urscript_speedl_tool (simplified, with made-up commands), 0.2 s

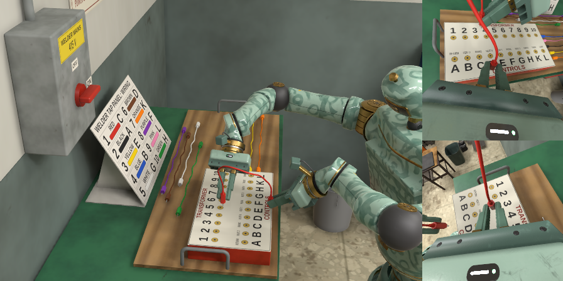R 44 852 1246, -18 69 -70, -97 0 25, 14. L 180 854 1220, -70 62 35, 45 0 89, 14. Base. Camera 993, 0 48 88, 100 -1 0

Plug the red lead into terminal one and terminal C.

right: speedl(in_tool([0.050, -0.005, 0.071, 0.00, 0.00, 0.00]), a=5)
right: rq_move(255)
left: speedl(in_tool([0.025, -0.043, 0.044, 0.00, 0.00, 0.00]), a=5)
left: rq_move(255)
set_base([0.000, 0.000, 0.00])
